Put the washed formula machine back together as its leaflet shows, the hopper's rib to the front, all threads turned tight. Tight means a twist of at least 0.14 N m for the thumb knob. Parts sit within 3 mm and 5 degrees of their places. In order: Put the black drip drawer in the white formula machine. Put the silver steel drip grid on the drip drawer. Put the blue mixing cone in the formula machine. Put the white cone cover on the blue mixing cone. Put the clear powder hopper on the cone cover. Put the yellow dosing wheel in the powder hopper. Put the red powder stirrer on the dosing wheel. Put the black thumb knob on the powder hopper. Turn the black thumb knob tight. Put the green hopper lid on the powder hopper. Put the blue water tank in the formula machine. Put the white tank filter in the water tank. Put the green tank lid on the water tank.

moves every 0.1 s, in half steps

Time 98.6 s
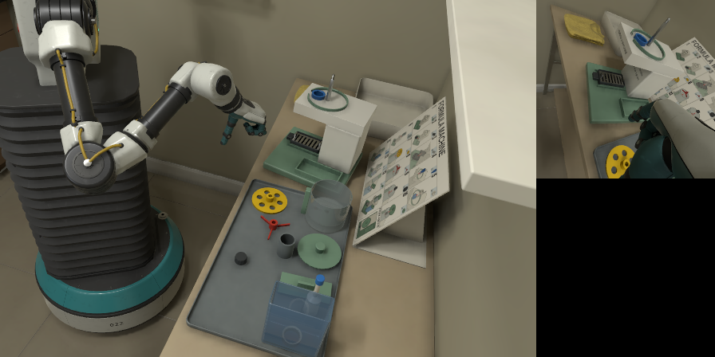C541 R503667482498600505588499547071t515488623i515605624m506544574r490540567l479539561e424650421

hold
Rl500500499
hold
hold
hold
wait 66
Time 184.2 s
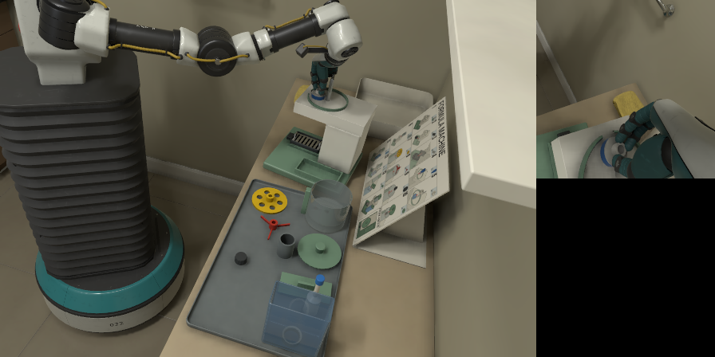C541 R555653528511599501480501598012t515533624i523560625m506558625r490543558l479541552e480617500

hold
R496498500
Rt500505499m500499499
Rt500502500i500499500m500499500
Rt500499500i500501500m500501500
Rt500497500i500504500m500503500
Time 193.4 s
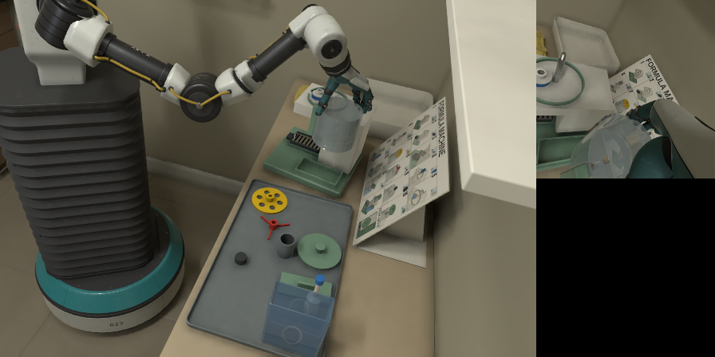C541 R559634480497600501590502544096t515486622i521606624m504606625r488602622l472600604e476632474

R489410573498506501500
R489416580497508499500
R491424588499510498500
R497438596499510498500
R501450603499510498500
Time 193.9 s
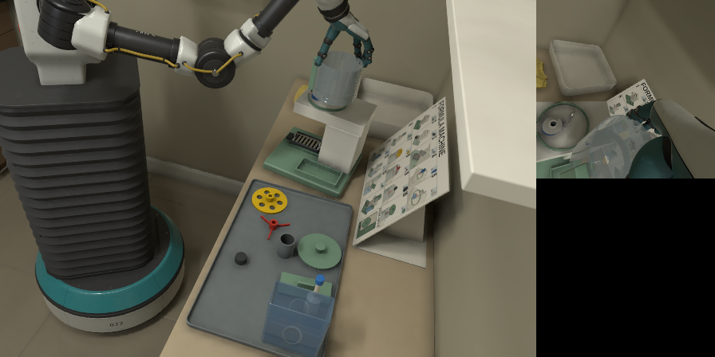C541 R557614501498600500593502537096t515486622i521606624m504606625r488602622l472600604e480620494

R505468603498510497500t498516503m501492501
R510482595498508497500
R512494580
R511504564500502500500
R504526537
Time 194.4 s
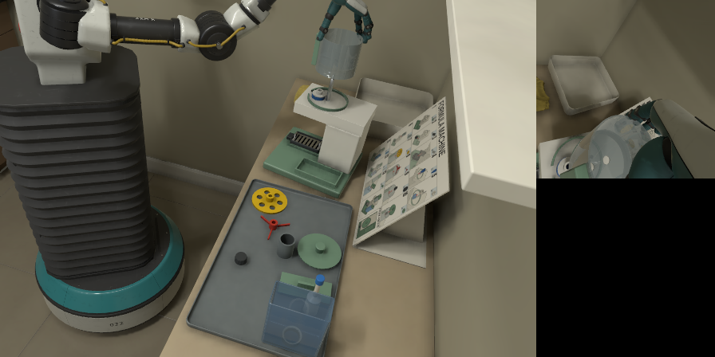C541 R561611524499600499595501531096t515486622i521606624m504605625r488602622l472600604e478612510

R500540514
R498542504
R498530501
R497514502
hold
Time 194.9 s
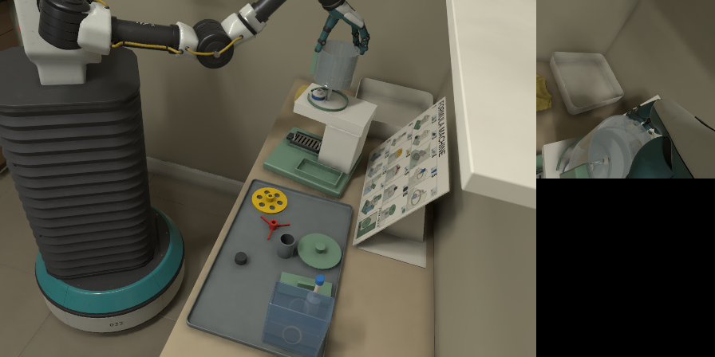C541 R561620526499600499595501531096t515486622i521606624m504605625r488602622l472600604e476619511

hold
hold
hold
hold
Rt498516503i498486504r501496501
R496496500
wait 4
R498496501500502500500
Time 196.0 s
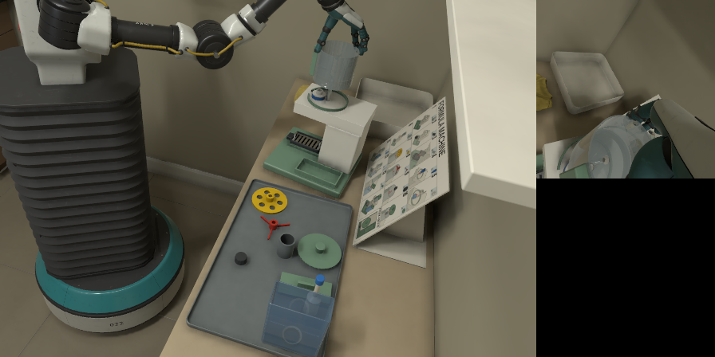C541 R561620526499600499595501531096t515486622i521606624m504605626r488602622l472600604e476619511

R498496501503502501500
R497496502503502501500
R496498500t499515503r501497501
R497500502500502500500
R497502502
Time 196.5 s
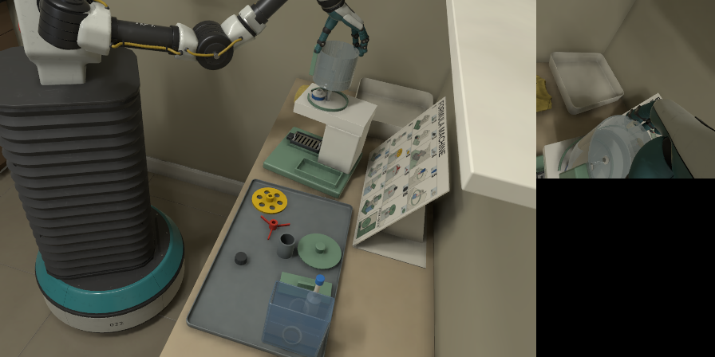C541 R561621526498600501596501529096t515486622i521606624m504605626r488602622l472600604e476619511

R497504502
R497506502
R497508502
R497508502
R497508502
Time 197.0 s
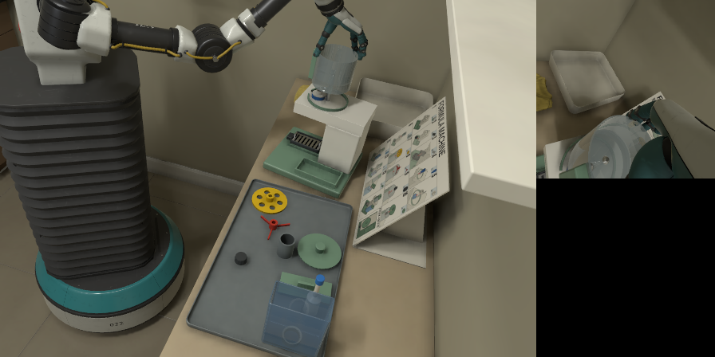C541 R561624526498600501596501529096t515486622i521606624m504605626r488602622l472600604e476622511

R497508502
R497508502
R497506499
R497506499
R498508501
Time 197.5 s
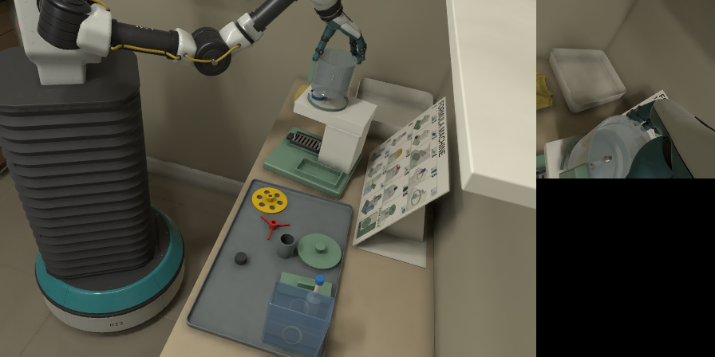C541 R561627525498600501596501529096t515486622i521606624m504605626r488602622l472600604e475624511

R497508502
R497508502
R497508502
R497508502
R497508502
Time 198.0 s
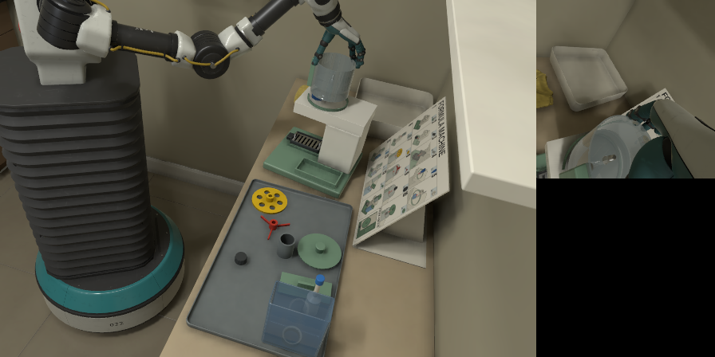C541 R561630526498600501596501529096t515486622i521606624m504605626r488602622l472600604e475626511

R497508502
R496508500
R497506499
R498506501
R497508502
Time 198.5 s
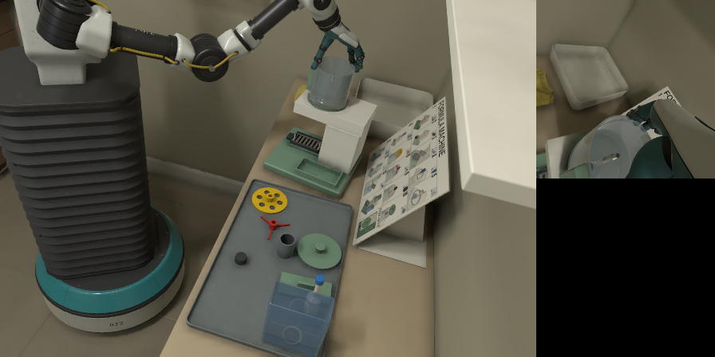C541 R561633526498600501596501529096t515486622i521606624m504605626r488602622l472600604e474628510

R497508502
R497508502
R497506502
R497508502t499514503i498485504r501498500
R497508499
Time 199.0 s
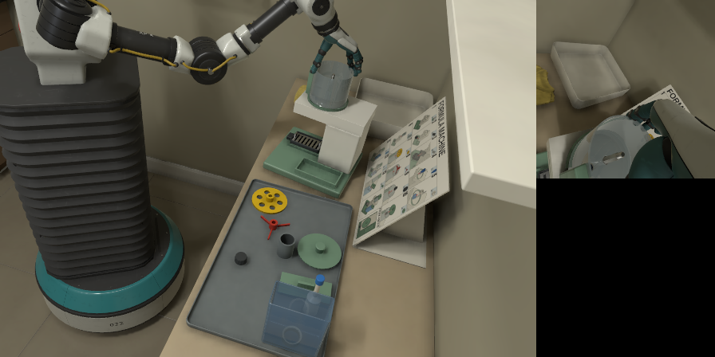C541 R561636526498600501596501529096t515485622i521606624m504605626r488602622l472600604e473630510

R497504499
R496500500
R497500502
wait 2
Rt500507502i499493502m500496500r500499500
Rt501500500i500501500m500500501r500500501
Rt500498499i500502499m500502499r500502500l500502499
Rt500497499i500505498m500504498r500505499l500504498
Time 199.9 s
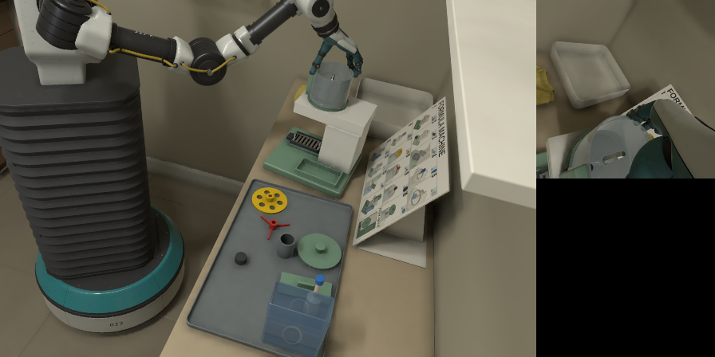C541 R561637526499600501596501529096t515483621i521607624m504606626r488603622l472601604e473631510

Rt500493496i500510494m500506495r500510495l500506496
Rt500490494i500509493m500510494r500510495l500510493
Rt500495496i500508494m500507496r500509496l499509493
Rt500501500i500502498r500505498l499508494
Rt500504501l499505496
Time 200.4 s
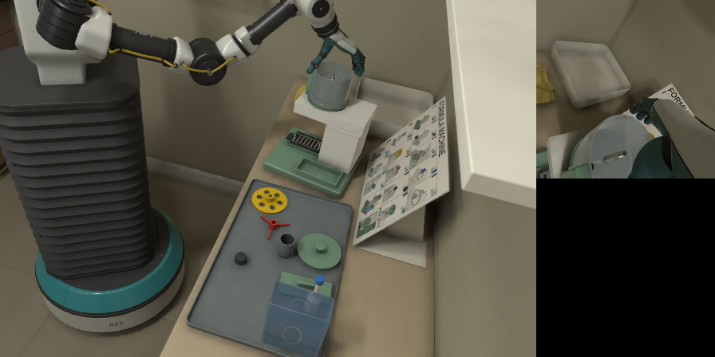C541 R561637526498600501596501529096t515475617i521617617m504616619r488616617l472610598e473631510

hold
R497488502i500499500
R497476502i500499500
R494462499
R492452495502500499500
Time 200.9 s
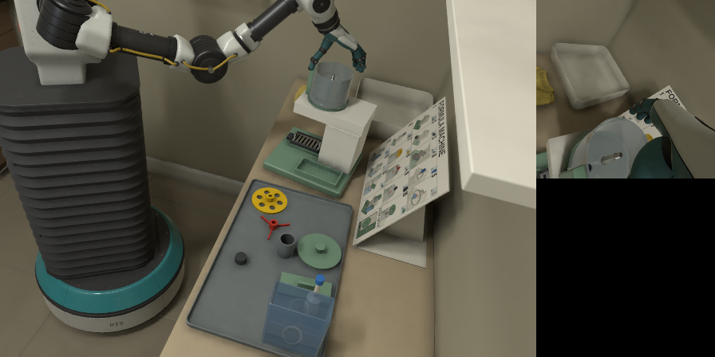C541 R561633526498600501596502529096t515478618i521615618m504616619r488616616l472611597e474629510

R488448489502498499500
R483456480499498498500
R481468477
R485488479497498499500
R490498487
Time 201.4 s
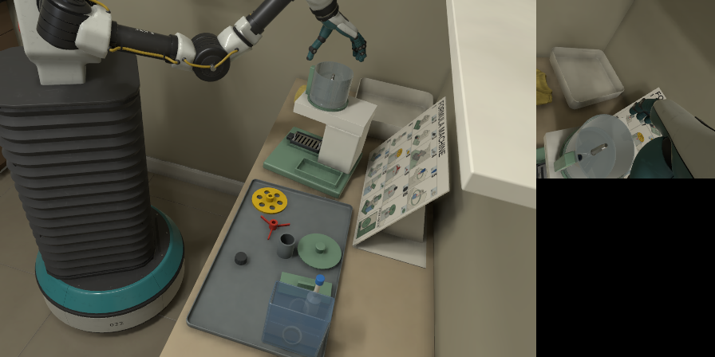C541 R558625521500600500595500530096t515478618i521615618m504616619r488616616l472611597e475627508

R494500494
hold
hold
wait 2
Rt500502501i501497502m501499501r500491502
Rt500506504i502494504m501496503r500458500l501481509
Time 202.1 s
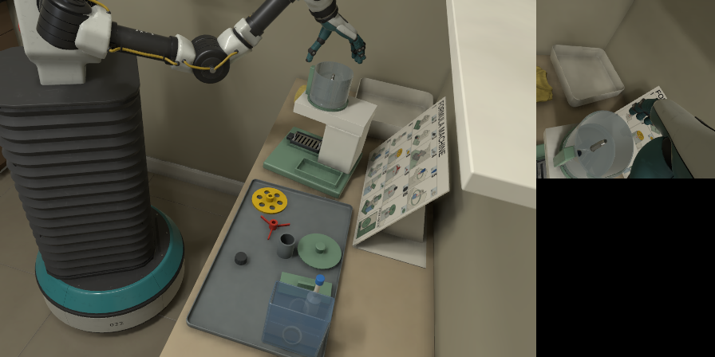C541 R557625520499600500595501531096t515479618i521614620m504615620r488610618l472611598e475627508

Rt500508505i502489506m502493505r501434479l504445503
Rt501509505m502492505r502438456l507430476
Rt501505502i501496502r501467456l505452453
hold
Rm500499500r500501490
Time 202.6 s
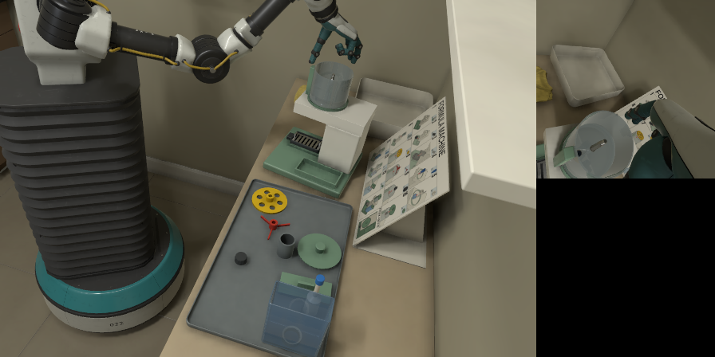C541 R557625520499600500595501531096t516488623i524606624m507607625r490540572l478539562e475627508

Rr500500494l500501496
Rr500500498
Rr500500498
Rr500500498
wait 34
R493492485t499517501i500486501m500488500
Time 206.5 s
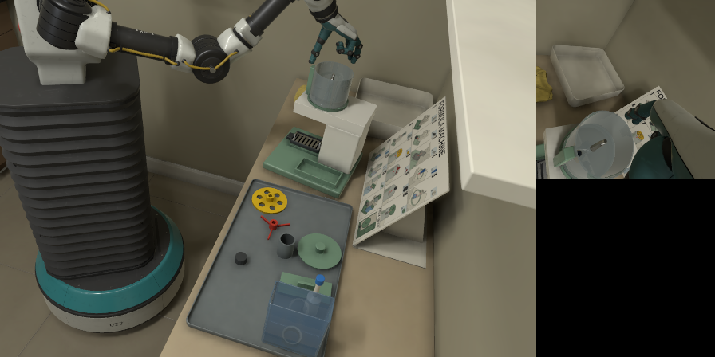C541 R557625520499600500595501531096t516488623i524606624m506606625r490540566l478539560e475627508

R487492468
R478496443500498500500t500514501i500488500m500488500
R471504424501496497500t500513500i500490500m500488500
R466514411502492496500t500515500i500488500m500488500
R461530407503490498500t500513500i500488500m500488500
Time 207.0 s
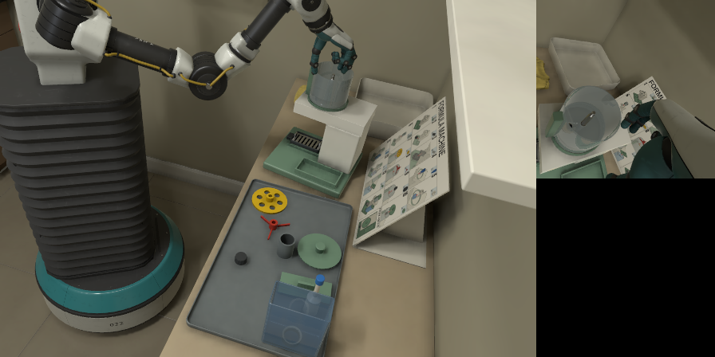C541 R552626504501600501594499534058t515512625i523584626m506586625r490540566l478539560e475635495

R458546413502490496500t500504500i500489500m500488500
R459562422501490497500t500502500i500495500m500495500
R457574435501490497500t500502500i500496500m500495500
R458580444500490496500t500503500m500497500
R459588453498492497500t500503499i500496499m500497499l501500499
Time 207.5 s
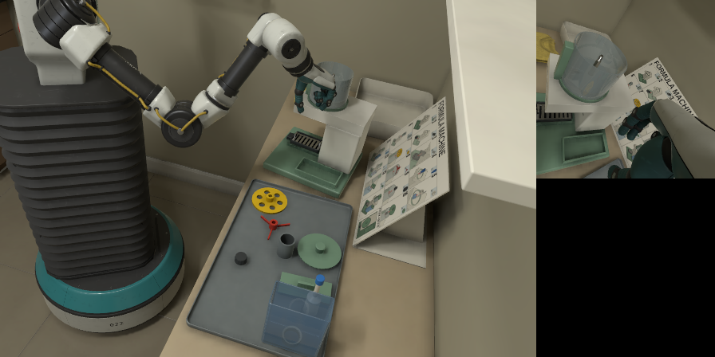C541 R542644484505600502591495542040t515519625i523574626m506575625r490540566l478539560e462653466

R460592459496494498500t500500499i500499500m500499500l501500500
R462596465494496499500t500500501
R463598467493498500500t500500501
R463598471491498501500i500501500
R464598473490498499500
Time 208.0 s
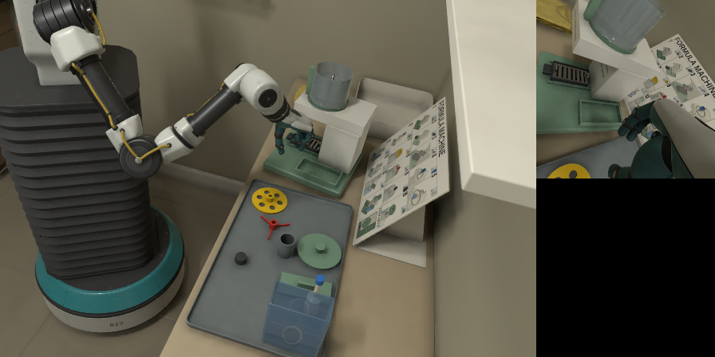C541 R532670474505600496589497546038t515520625i524573626m506574625r490540566l479539560e442663448

R467592473492496498500
R468586475493496500500
R474574481
R479562485497500502500
R485544491498500501500
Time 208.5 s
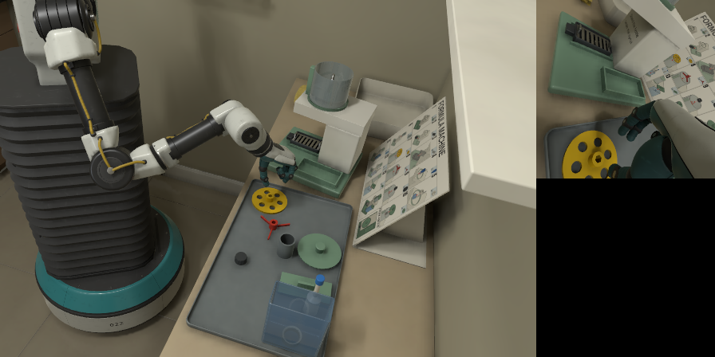C541 R525692467505599491588500548038t515521625i524573625m506574625r490540566l479539560e428667442

R491530496
R496514500
R498502501
hold
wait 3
R499496503
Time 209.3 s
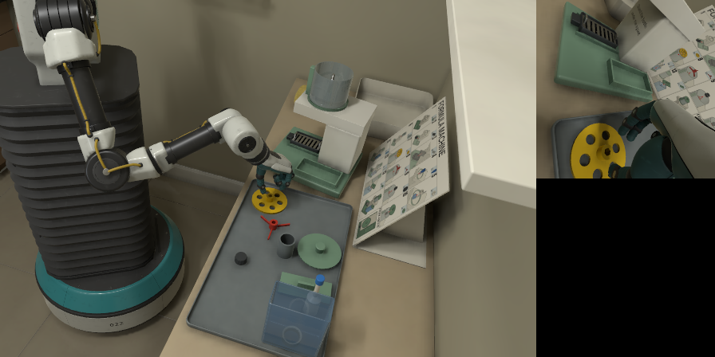C541 R524696467505599491588500548038t515521625i524573625m506574625r490540566l479539560e425668442

hold
hold
hold
R499510503t500504499i500499500m500499500
R498522504t500509498i500497499m500497499r500500499l500500499
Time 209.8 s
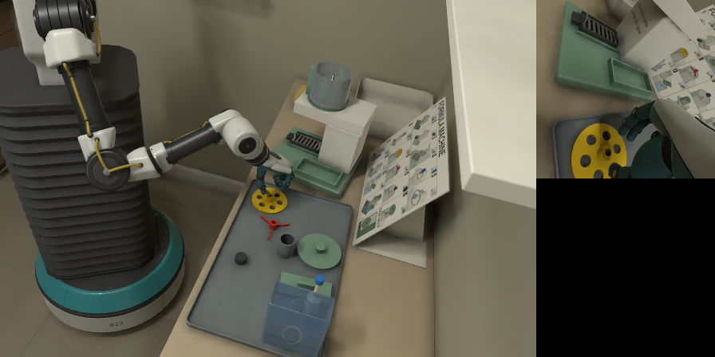C541 R524698467505599491588500548036t515523624i524573625m506573625r490540566l479539560e425668443

R496530505t500503500i500499500m500499500r501500500
R498530504t500506499i500497499m500497499r500500499l500500499
R499526503t500497501i500498501m500498501r500500501l500500501
R498518501t500503500i500498500m500498500r500500499l501500500
Rt500496501r500500501l500500501
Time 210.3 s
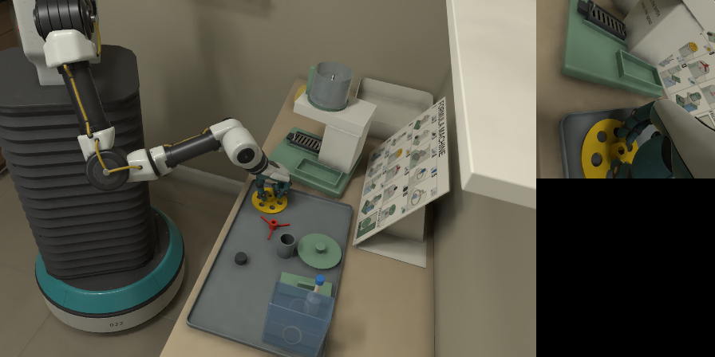C541 R524705467505599491588500548028t515527624i524570625m506570625r490540566l479539559e424671446

R498500501
Rt500497500
Rt500505500i500496500m500496500
hold
Ri500496500m500496500
Rt500505500i500496500m500496500
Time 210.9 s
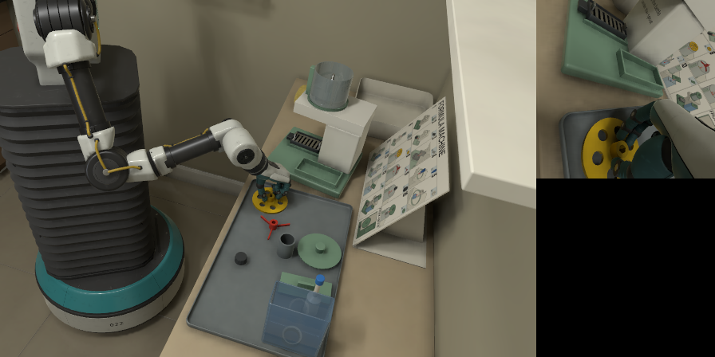C541 R524705467505599491588500548022t515529625i524566625m506566625r490540567l478539560e424671447

Rt500505499i500496500m500496500
Rt500502500i500496500m500496500
Rt500499500i500501500m500495500
Rt500505498i500498499m500499499r500500499l501500499
Rt501512497i499496499m500498499r500500497l501500497
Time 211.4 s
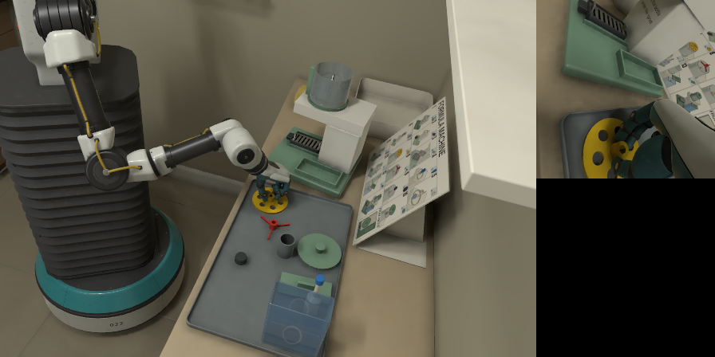C541 R524705467505599491588500548018t515530625i524563625m506562625r490540566l478539560e424671447

Rt501513497
Rt501510497m500496498r500500497l501500497
Ri499495499m500495498r500500497l501500497
Rr500500497
Rr500500497l500500498
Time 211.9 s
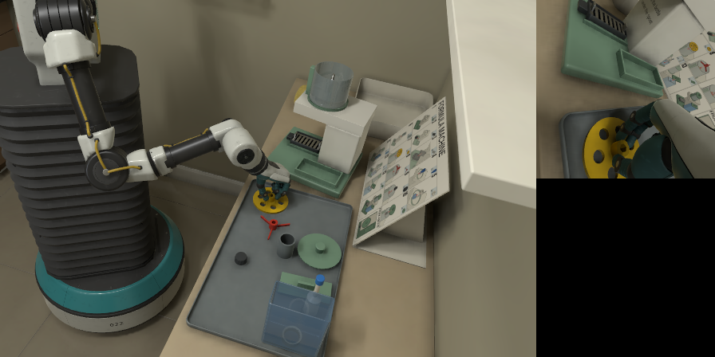C541 R524705467505599491588500548015t515533624i523563626m507563625r490540561l479539555e424671447

Rr500500497l500500498
R498488501
R499472503r500501497l500501498
R507452507
R519434516502502499500
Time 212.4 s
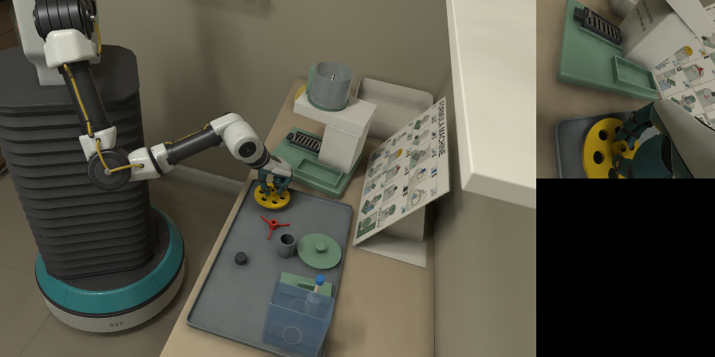C541 R525699468506599491588500548015t515533624i523563626m507563625r490541557l479540552e425670446

R531418523503506498500
R537406529506510499500t500509498r499501499l500501499
R538400531511514498500
R537398529513516499500
R530396526513516499500r500502499
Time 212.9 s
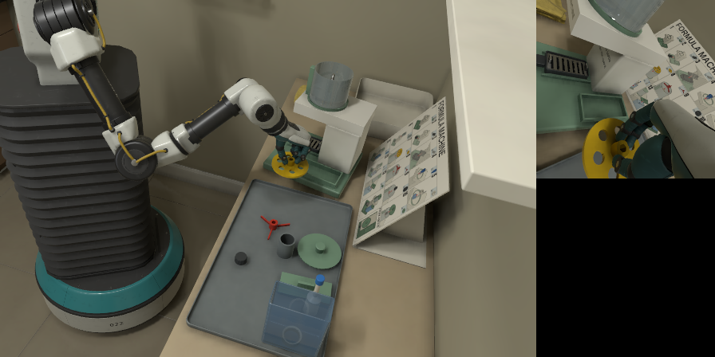C541 R535675475506600499593495537015t515532624i523563626m507563625r490542556l478541551e440667453

R528392525512514497500
R523392526511514498500
R519392526509512499500
R515392528504510500500
R512394535500506500500
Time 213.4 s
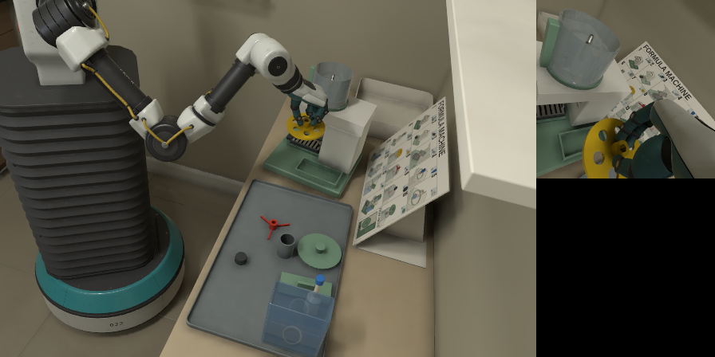C541 R541647482508600506596491526015t515532624i523563626m507563625r490543556l478541551e456658463

R511396545496504500500
R513404555494500501500
R520414570489498502500
R529432584487496501500
R535452594487494501500t501510497i499494498m499495498
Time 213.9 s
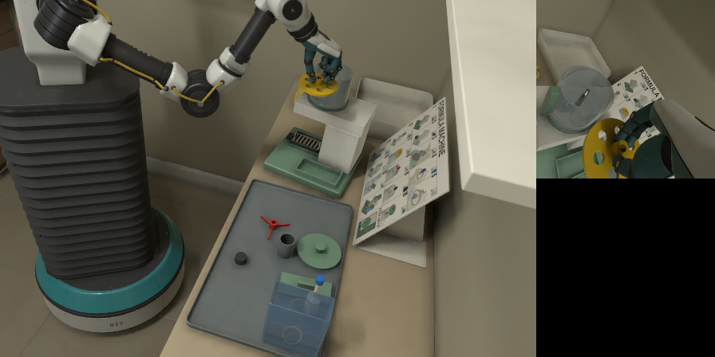C541 R547626499506600498596495528015t515532624i523563626m507563625r490543556l478541551e472642490

R541468599487494501500
R542484594487496501500t501511497
R542494587491496501500t502513496i499494498m500494498
R539504574494496499500
R533510557
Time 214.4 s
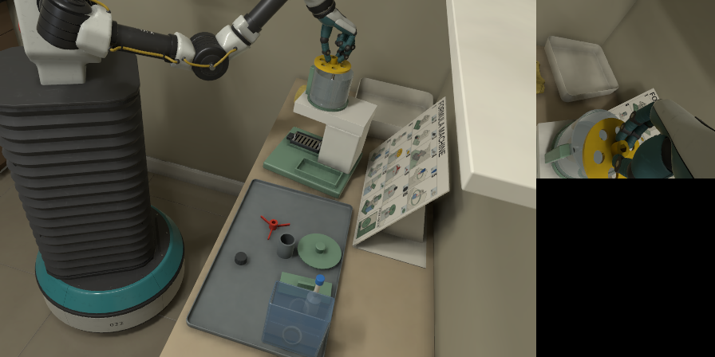C541 R558624521504599490595499532015t515533624i523562625m506562625r490543556l478541551e474627511

R522518538499500498500t501513496i499493498
R509522518m500494497
R500520504
hold
R497498499
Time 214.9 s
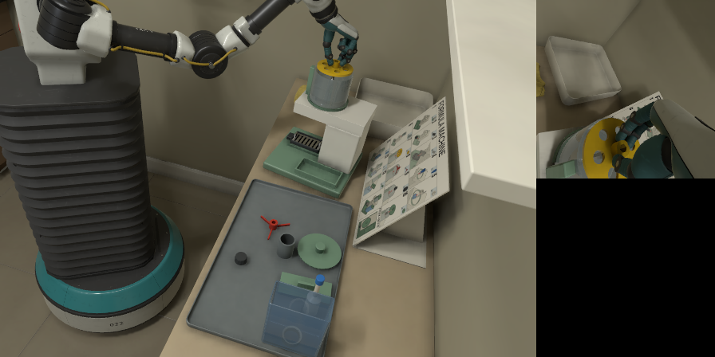C541 R561629524505599490595499532015t515533624i524562625m506562625r490543556l478541551e473627513

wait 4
R497498502
hold
hold
hold
R496496500
R497496499503498501500
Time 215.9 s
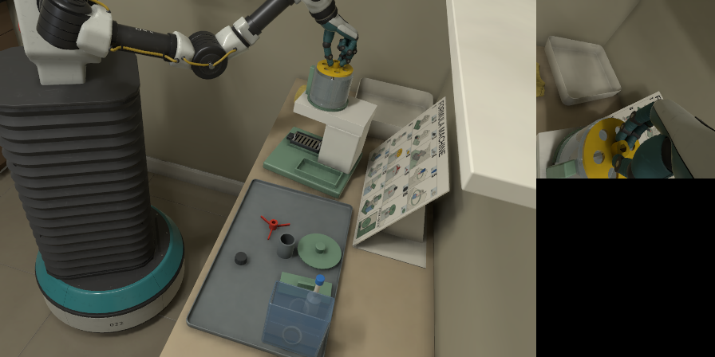C541 R561629524505599490595499532015t515533624i524562625m506562625r490543556l478541551e473628513

hold
R499498498503498501500
R497498499506498501500
hold
R498498501503498501500
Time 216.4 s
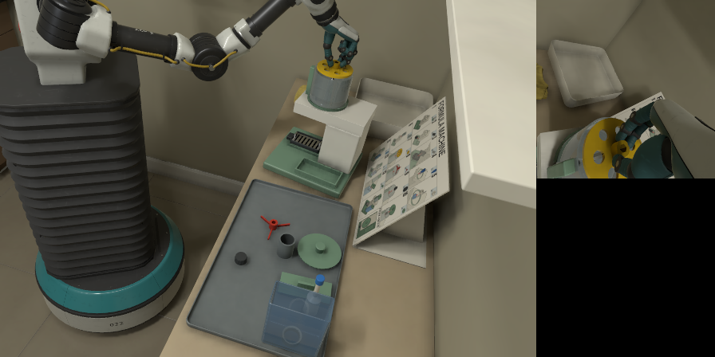C541 R561629524504600493594498534015t515533624i524562625m506562625r490543556l478541551e474628511

hold
R498500501
R496504500
R496508500t500512496m500494498
R497508502
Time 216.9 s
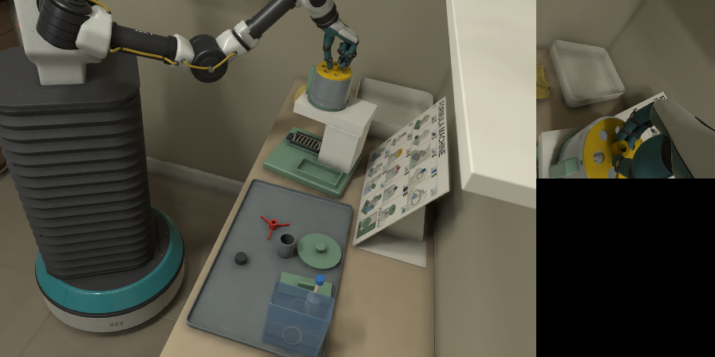C541 R561631524504600494594499534015t515533624i524562625m506562625r490543556l478541551e473629511

R498506501
R497506502
R497506502
R497506502
R497508502
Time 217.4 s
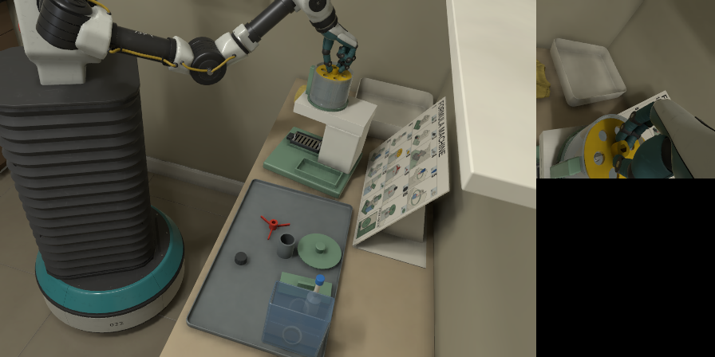C541 R561634524504600494594498534015t514533624i524562625m506562625r490543556l478541551e473631511

R498508501
R498508501
R497506499
R496506500
R497506502
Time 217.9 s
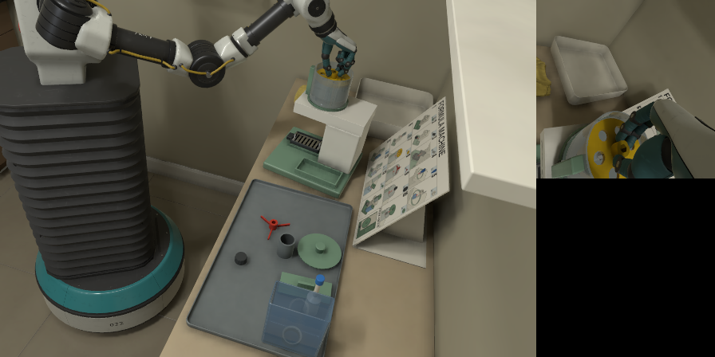C541 R561637524504600494594498534015t514533624i524562625m506562625r490543556l478541551e472633511

R497508502
R497508502
R497508502
R498508501
R498506501
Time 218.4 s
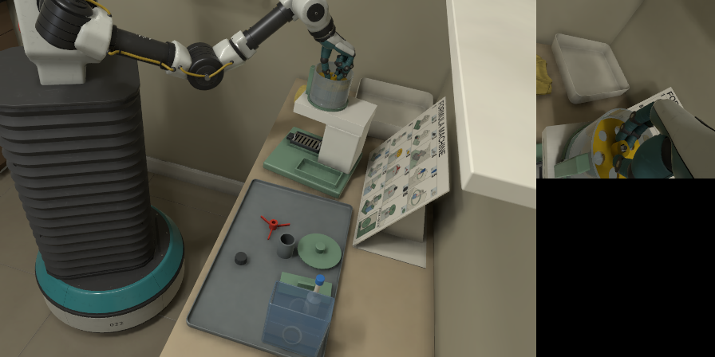C541 R561640524504600494594499534015t514533624i524562625m506563625r490543556l478541551e471635511

R496506500
R496508500
R498508501
R498508501
R496506500
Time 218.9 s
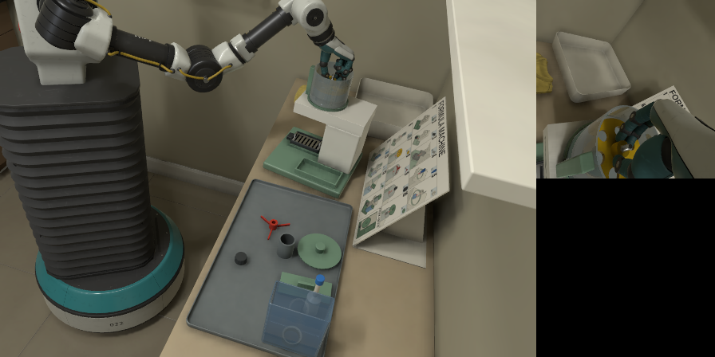C541 R561643524504600494594498534015t514533624i524562625m506562625r490543556l478541551e470636510

R496508500
R498508501
R498508501t502512497
R497506502
R496506500
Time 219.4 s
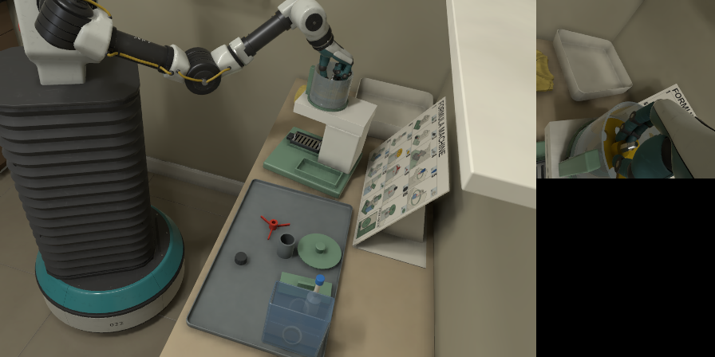C541 R561646524504600494594499534015t515533624i524562625m506562625r490543556l478541551e470638510

R497508502
R498504501
R498500501
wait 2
Rt500506499i500496499m500497499
Rt500501500i500500501m500499500
Rt500498500i500502500m500502500
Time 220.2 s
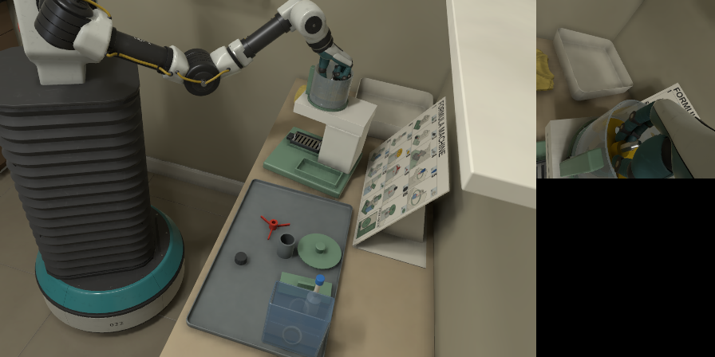C541 R561647524504600494594498534016t515532625i524562626m506562625r490543556l478541551e469639510

Rt500497500i500504500m500504500
hold
Ri500502500
hold
Ri500499500m500501500
R497486502m500501500
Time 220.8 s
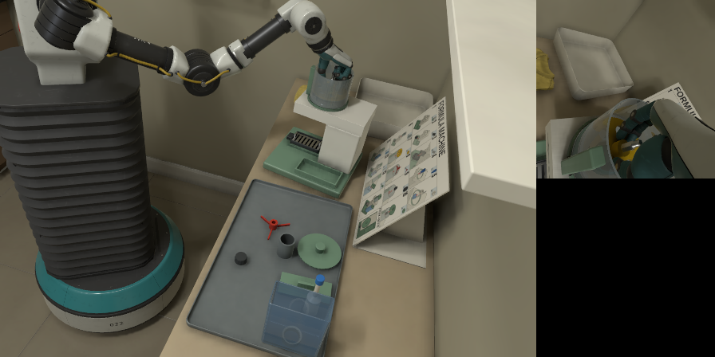C541 R561647524504600494594499534022t515529625i524566626m506566625r490543556l478541551e469639510

R497470502
R497452502m500501500
R497440502
R497434499t500499500m500499500r500498502l500499501
R496434498i500501500m500499500r500499504l500499503
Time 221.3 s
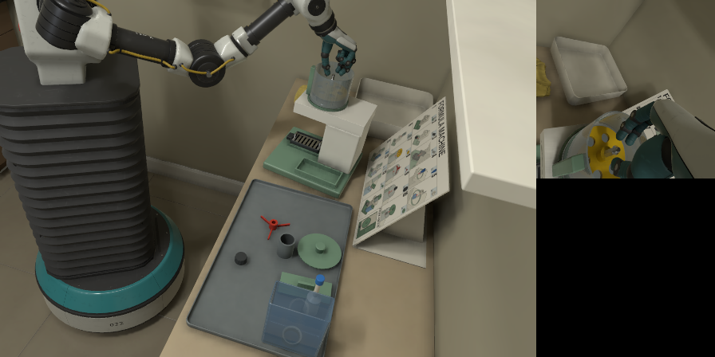C541 R561634523504600494594498534022t515528625i524565626m506566625r490542557l478541552e472632511

R494442483t500492500i500508500m500507500r500497504l501497504
R488454458500502500500r500499506l501499505
R482468429502502499500r500499503
R474484410503502501500r500500502l500500502
R468500400504502502500r500500502l500500502
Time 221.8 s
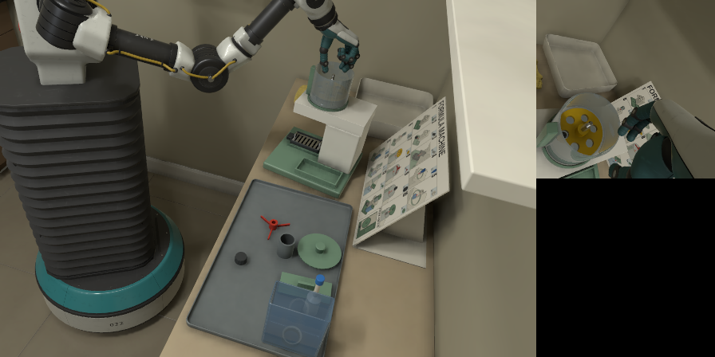C541 R557626507504600495594498533037t515521625i524573626m506574625r490540563l479539557e475631502

R465518399504504502500
R462534406504504502500r500500502
R461548411504502502500r500500502l500500501
R462556416503502501500
R462564420503504501500
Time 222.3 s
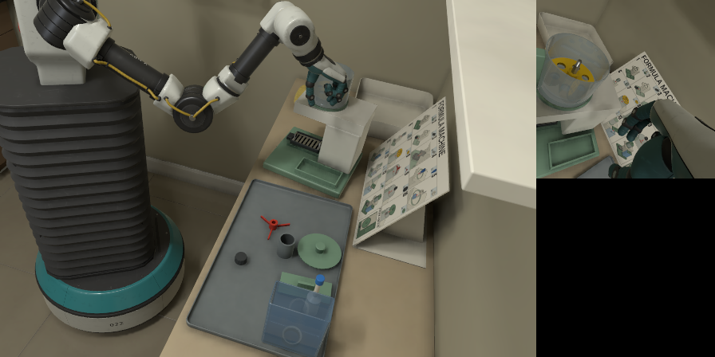C541 R548638483503600498595498530038t515521625i524573626m506574625r490540566l478539559e470645477

R462568427503504501500
R461572430503504501500
R463574433
R463576436501504502500
R464580438501504502500
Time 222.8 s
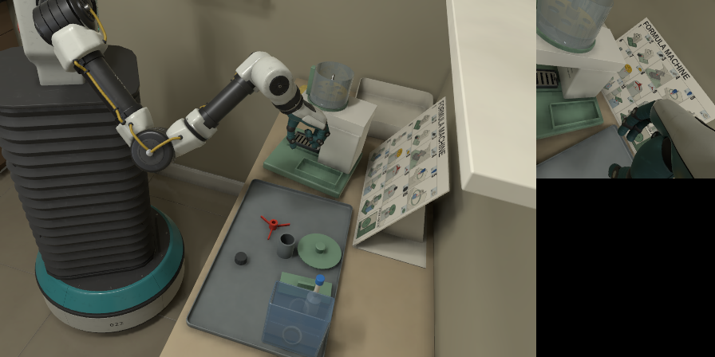C541 R538659465502600500596498527038t515521625i524573626m506574625r490540566l478539559e451656449

R465582440501504502500
R466582441501504502500
R465584444501504502500
R467584447
R470582452500502500500
